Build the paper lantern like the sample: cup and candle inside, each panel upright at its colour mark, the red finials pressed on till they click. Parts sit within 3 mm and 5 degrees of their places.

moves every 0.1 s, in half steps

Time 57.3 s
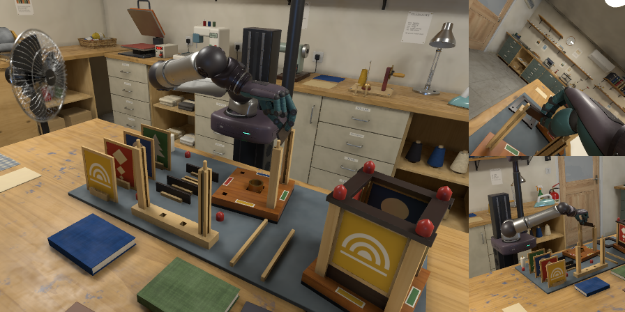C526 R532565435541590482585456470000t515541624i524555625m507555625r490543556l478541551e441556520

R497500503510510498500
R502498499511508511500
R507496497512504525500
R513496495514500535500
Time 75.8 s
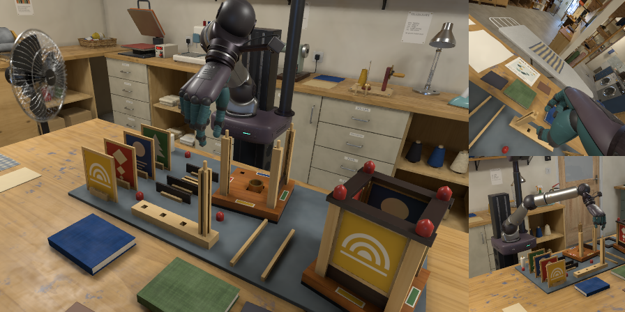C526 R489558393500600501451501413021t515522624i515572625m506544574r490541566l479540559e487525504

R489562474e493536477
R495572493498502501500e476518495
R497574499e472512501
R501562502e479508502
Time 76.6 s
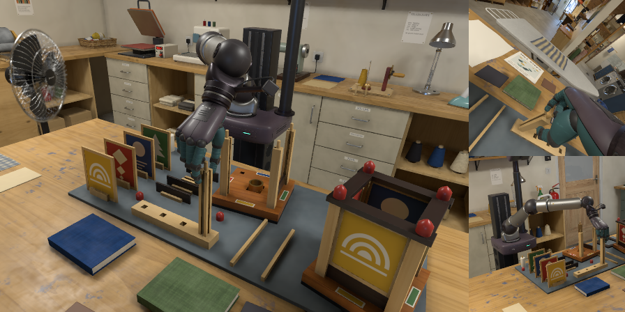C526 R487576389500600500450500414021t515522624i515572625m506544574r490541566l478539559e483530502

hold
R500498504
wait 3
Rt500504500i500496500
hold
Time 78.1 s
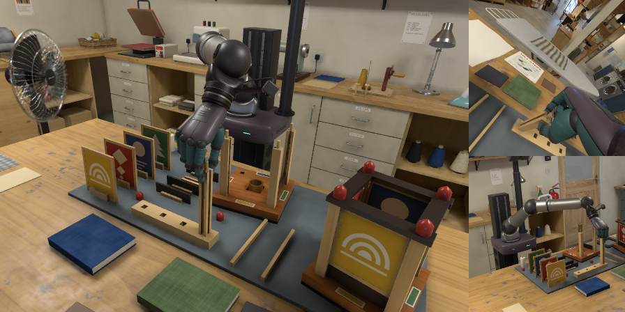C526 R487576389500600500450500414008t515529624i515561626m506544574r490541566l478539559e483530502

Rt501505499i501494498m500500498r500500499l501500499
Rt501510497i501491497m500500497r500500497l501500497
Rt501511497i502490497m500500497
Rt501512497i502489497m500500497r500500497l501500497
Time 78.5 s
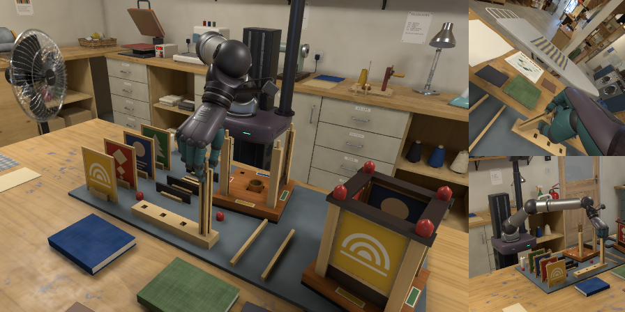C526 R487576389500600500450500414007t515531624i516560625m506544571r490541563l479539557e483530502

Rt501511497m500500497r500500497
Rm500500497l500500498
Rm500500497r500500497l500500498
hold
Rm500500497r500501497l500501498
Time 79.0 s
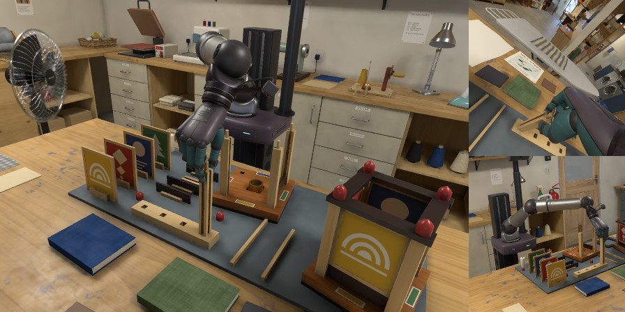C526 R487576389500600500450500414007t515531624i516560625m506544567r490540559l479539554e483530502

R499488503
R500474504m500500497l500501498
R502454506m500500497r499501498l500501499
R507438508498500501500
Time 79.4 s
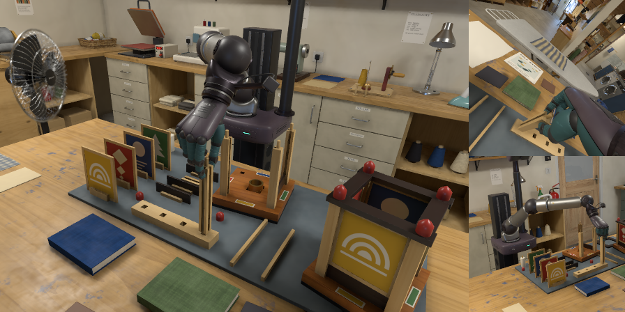C526 R487573389500600500450500414007t515531624i516560625m507544564r490541557l479541552e483530502

R524434521499498503500
R547440535499498507500m500501499r500501499l500501499
R573458561497496510500e507442545
R592474583495494515500e504426563
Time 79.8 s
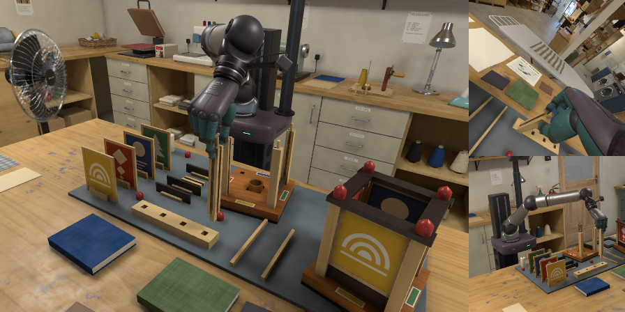C526 R494563393497600499451498413007t515531624i516560626m507545562r490543556l478542551e486523506

R600484608495492515500e505416580
R600490623494492518500e515412589
R590492636494494518500e521414598
R581494644494494518500e525418604
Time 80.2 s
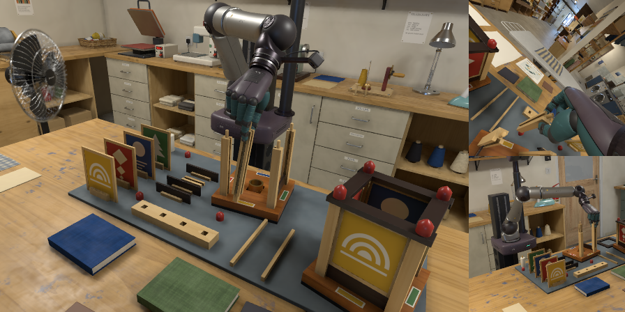C526 R510561411487599495455490411007t515531624i516560626m507545562r490543556l478542551e488509520

R567494652496494517500e527424614
R554496657496492517500e534428625
R535506659496492517500e540434635
R523518657496492517500e550442644
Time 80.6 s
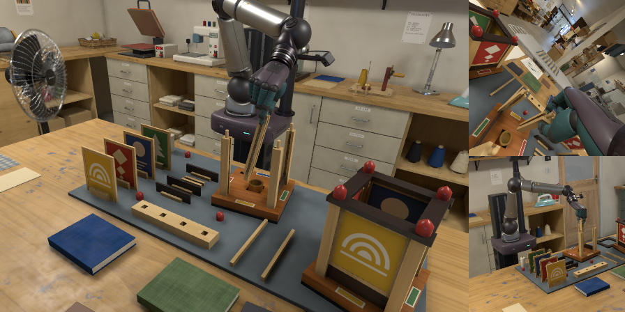C526 R519560433479597491459483410007t515531624i516560626m507545562r490543556l478542551e493496541

R508534641495494515500e555456633
R500542621496496512500
R495540588499498509500
R493530561500498506500
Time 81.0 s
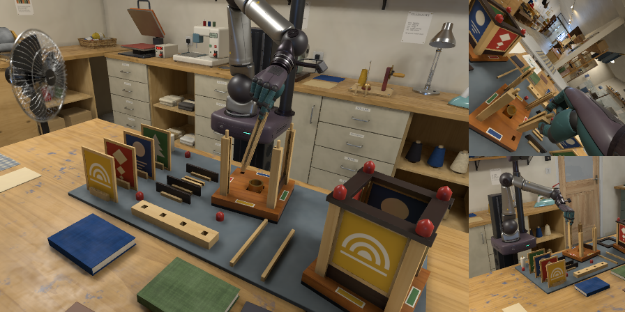C526 R521565455471595487464477409007t515531624i516560626m507545562r490543556l478542551e502490561

R494516533
R496508517
hold
hold
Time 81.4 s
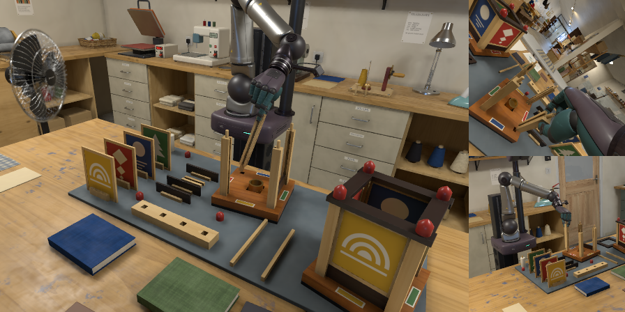C526 R520569461469594487465477409007t515531624i516560626m507545562r490543556l478542551e505489565

hold
hold
Rt502511497
hold
hold
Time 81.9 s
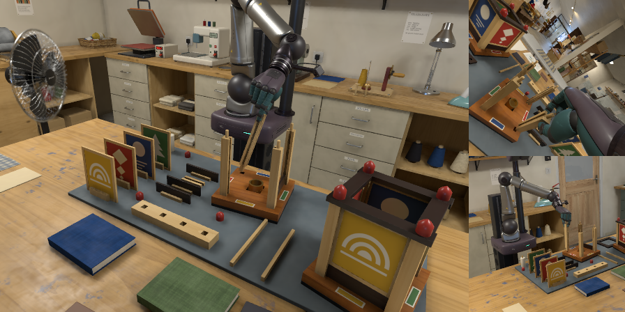C526 R520569461470594488465477409007t516531624i516560626m507545562r490543556l478542551e504489565

R498498501497498503500
R498496501496498506500
R498498501496498506500
R501498502
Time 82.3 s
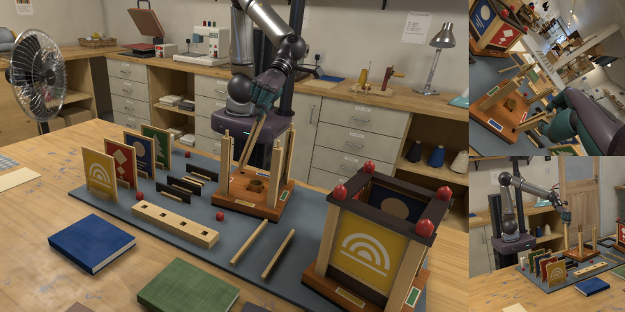C526 R520569460467593486467474409007t516531624i516560626m507545562r490543556l478542551e504489565

R502504504
R504508505
R509510507
R515508509
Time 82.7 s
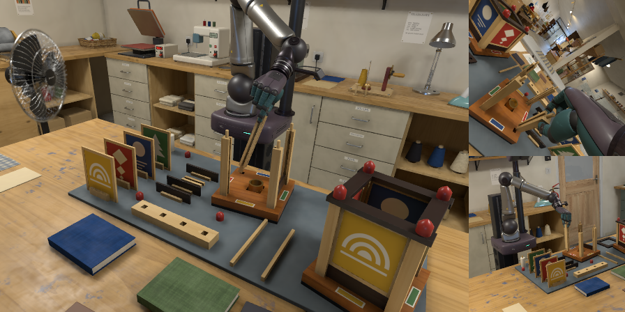C526 R521570461467593485467474409007t516531624i516560626m507545562r490543556l478542551e504489564

R517506510
R514504507501500497500
R494498500504500490500
R473492492509500479500
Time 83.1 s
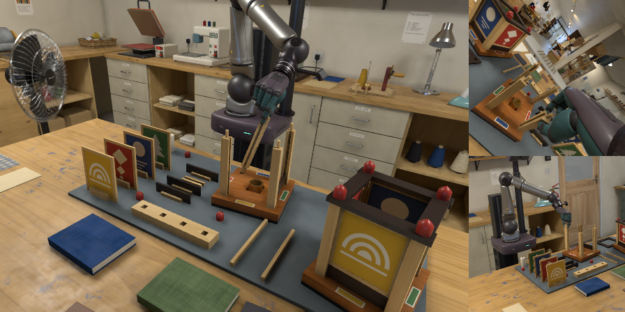C526 R522571461469594487466476409007t516531624i516560626m507545562r490543556l478542551e504490563

R455488484512500471500
R449488480513500469500
R443492478512500467500
R446496479510500468500
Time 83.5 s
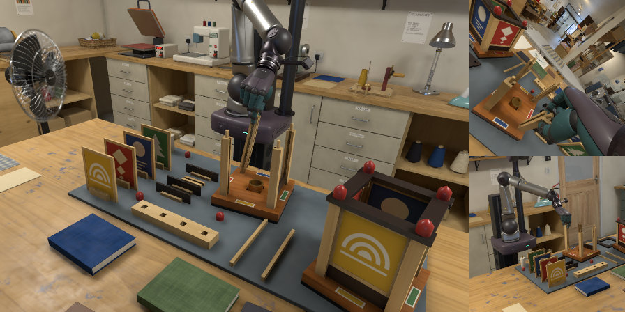C526 R515570458487599494463490408007t516531624i516560626m507545562r490543556l478542551e505489567

R452500483509500475500
R464504487505500481500
R477510492504500490500
R486516497
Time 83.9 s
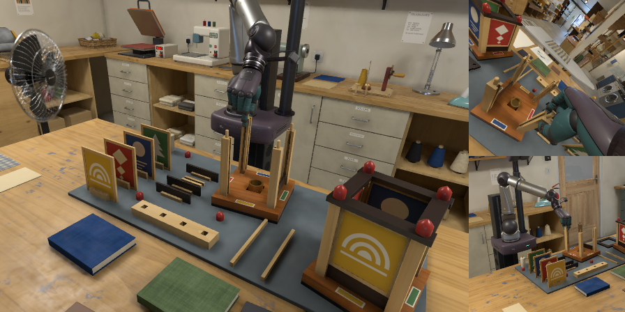C526 R510571456497600498462497407007t516531624i516560626m507545562r490543556l478542551e503489566

R494518500
R497516503
R499510503
hold
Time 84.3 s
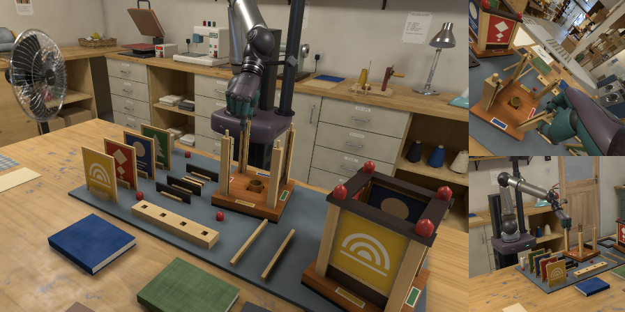C526 R509573456497600498462498407007t516531624i516560626m507545562r490543556l478542551e502490564

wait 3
Rt501505499i501495499
R499496503t499500500i500499500
Rt500498500i500502500
R499494503t500496500i499504500
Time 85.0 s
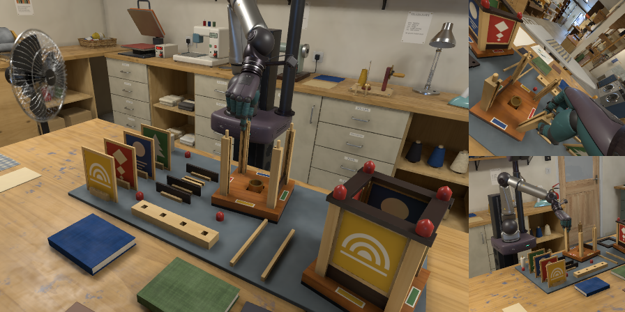C526 R509573456497600498462497407009t516530624i516561626m507545562r490543556l478542551e501490564

R499486503t500491500i499511499m500500502r500499502l500499501
R499476503m500497504r500498506l501498505
R499456503t500496500i500506500m500499506r500499504l500499504
R499442503m500500506r500499503l501498504
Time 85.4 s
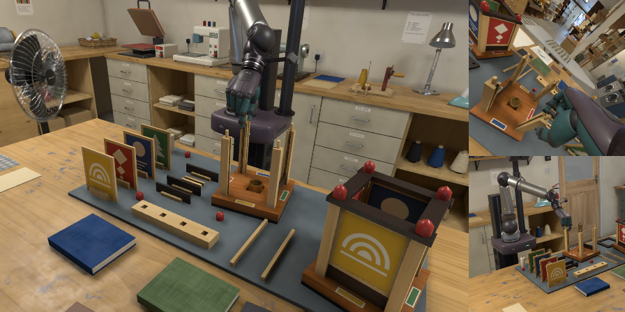C526 R509570456497600498462497407021t515521624i515572625m507543566r490541560l478540554e503489566

R499442503t500501500m500500506r500499505l501499504
R500454504m500500505l501499504
R499472503m500500504r500501503
R499486503r500500502
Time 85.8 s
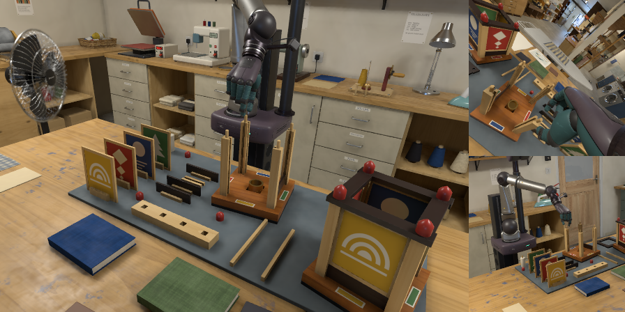C526 R509562456497600498462497407021t516522624i515572626m507544573r490540565l479539559e506489569

Rl500500501
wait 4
R496500502
hold
hold
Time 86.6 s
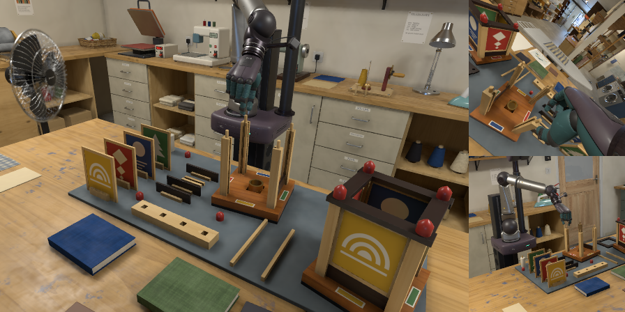C526 R509562456497600498462497407021t516522624i515572626m507544574r490540566l479539560e506489569

Rt499499500i500501500m500500501
Rt499492502i501510502m499501512
Rt499480502i502520502m498511533
Rt500472499i505525499m499539546
Rt501475497i506522497m501559536
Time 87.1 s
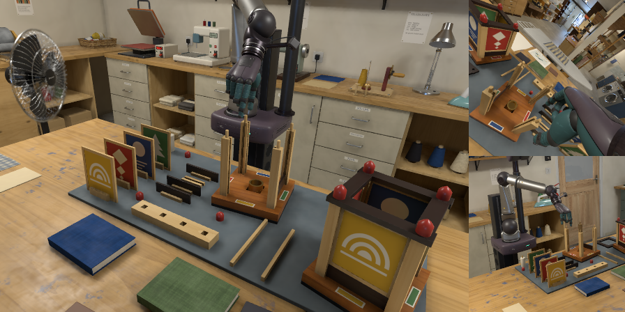C526 R509562456497600498462497407056t515503626i518592628m505556610r490540566l479539560e506489569

Ri506514497m502545517
Rt500493498m501527501
Rm500509499
hold
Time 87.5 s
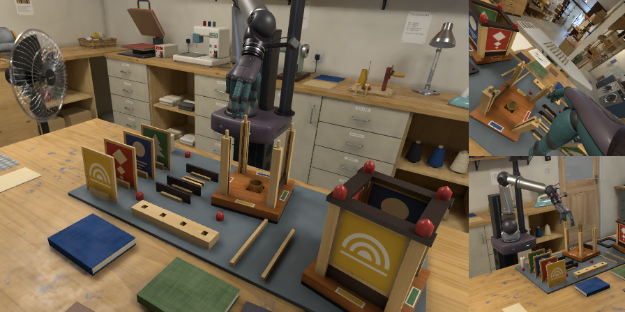C526 R509562456497600498462497407096t515488623i524606624m506604626r490540566l479539560e506489569

hold
hold
R495502504t500515502i500487502m500491500
R491508504t500517502i500485502m500488500
R483520505499502498500t500514501i500487501m500489500
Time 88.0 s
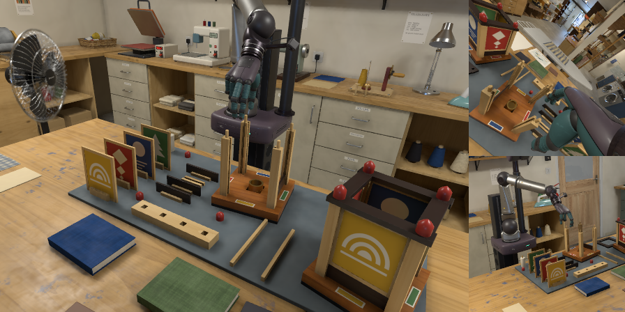C526 R508563456497600498462497407078t515502625i524593626m506596625r490540566l479539560e506489569

R476530504t500510500i500491500m500489500
R467544505499504498500t500511500i500492500m500488500
R457556507502506499500t500512500i500492500m500488500
R449570508502508499500t500510500i500491500m500488500
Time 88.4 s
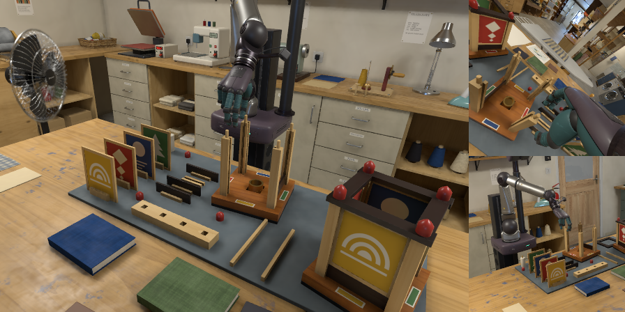C526 R503570456498600499460498408052t515515625i524582626m506582626r490540566l479539560e504489567

R445580508501508497500t500509499i500490499m500488499
R442588506499508498500t500509499i500488499m500488499e455508464
R440592507499510498500t500509500i500487500m500489500
R440592507499510498500t500501500i500499500m500499500
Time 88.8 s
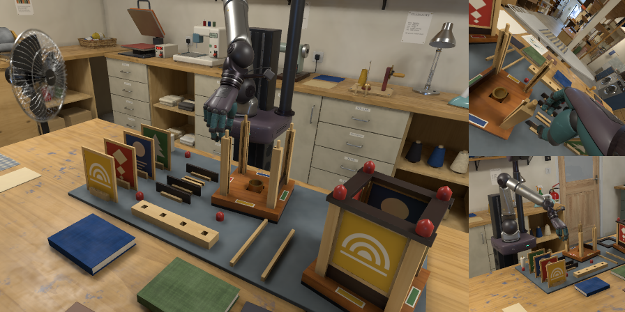C526 R493585457499600499455499411027t515526624i524568626m506567625r490540566l479539560e497490562

R443592508501508497500t500505499i500497499m500497499r500501498l500501498
R447588509502508499500t500499500i500498500m500499500r500501500l501500500
R451584507502508499500t500504500i500494500m500497500r500500499
R466578505t501507498i499494499m500496499r500500498l500500498
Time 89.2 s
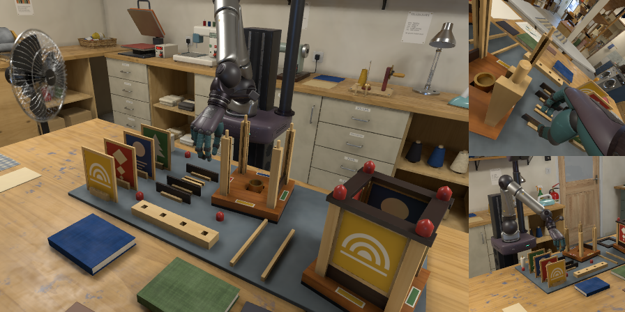C526 R484600458500600500451500413023t515528624i524565625m506566625r490540565l479539559e491493554

R478570505t500501500i500499500m501500500r500500501l500500501
R491560504t500503500i500498500m500498500r499500500l500501500
R497550503t499497501i500501500m500501501r500500502l500500501e486514465
R499536503t500504499i500498499m500498499r500500499l500500499
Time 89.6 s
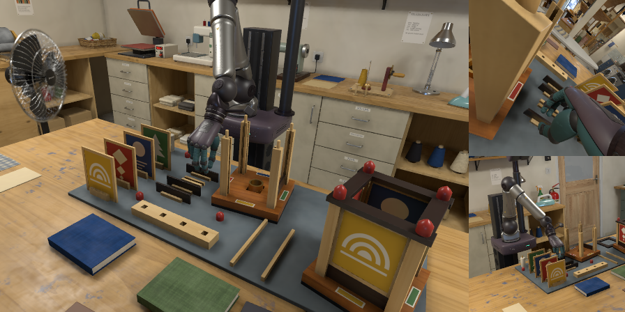C526 R483609458500600500451501413018t515530624i523563625m506564625r490540565l479539559e488495547

R499524503t500499500i500502500m500500501r500500501l500500501
R499512503t500499501
Rm500501501
hold
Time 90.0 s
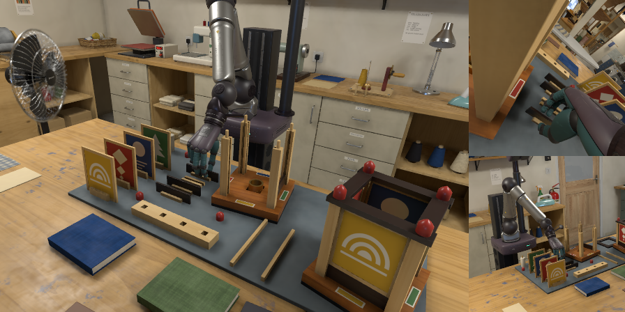C526 R483612458500600500450500413020t515529624i523564625m506564626r490540566l478539560e487496544

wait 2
Rt500506500i500496501m500494500
hold
Rt500506500i500495500m500494500
Rt500506500i500493500m500494500
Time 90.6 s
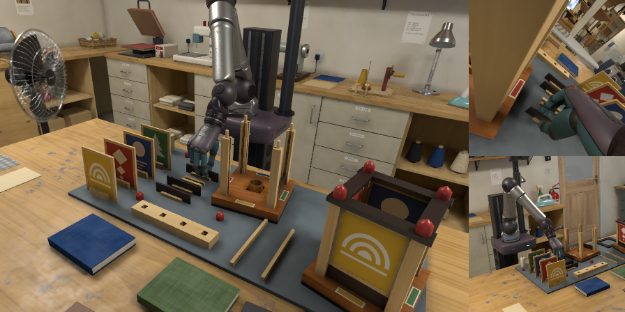C526 R483612458500600500450500413010t515535625i523561626m506559626r490540566l478539560e487496544

Rt500505500i500493500m500494500
Rt500505500i500493500m500494500
Rt501510496i499494497m499495497l500500499
Rt504531485i497486493m499486491r500500497l501500498
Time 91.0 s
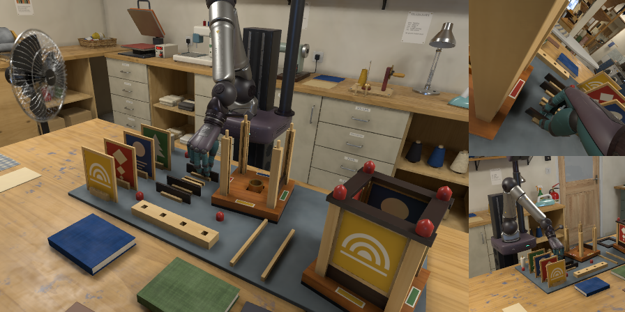C526 R483612458500600500450500413002t515538625i524554626m506554626r490540566l478539560e487496544

Rt507546470i495478487m498478485l501500497
Rt508548466i494475486m496476484r500500497
Rt508548466i494474486m495475484r500500497l501500497
Rm497474483r500500497
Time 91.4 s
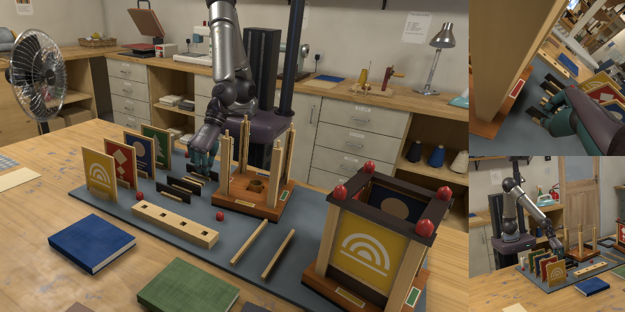C526 R483612458500600500450500413000t515541624i523554625m507554625r490540563l479539557e487496544

Rr500500497l500500498
Rr500500497l500500498
hold
Rr500501497l500501498
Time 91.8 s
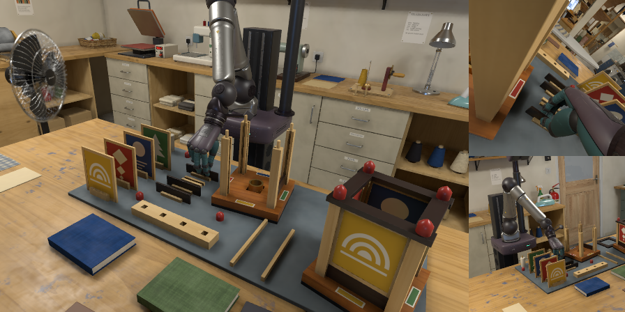C526 R483612458500600500451500413000t515541624i523554625m506554625r490540559l479540553e487496544

hold
R502488504
R503472503498500501500r500501499l500501499
R507442501
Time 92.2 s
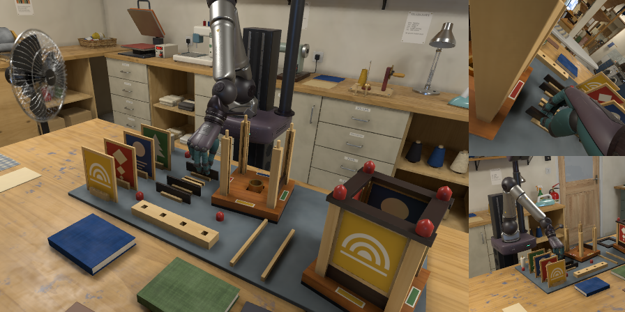C526 R483610458500600500451500413000t515541624i523554626m506554625r490541557l478541552e487496545

R515412500496500502500
R523380499494498502500i494473485r499501499l500501499
R533358497493496505500
R540346497493496505500
